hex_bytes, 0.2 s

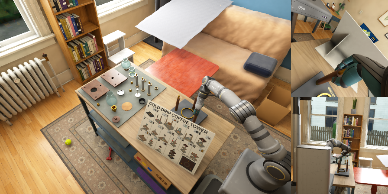R 326 911 654, 0 100 0, -56 0 -83, 13, tips 12 25 104, 18 51 106, 3 49 105. Base. Camera 1063, -1 75 66, 100 1 0

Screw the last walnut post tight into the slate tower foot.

7F97FE7F5801800D61FFF800800800800800800800800800800800800
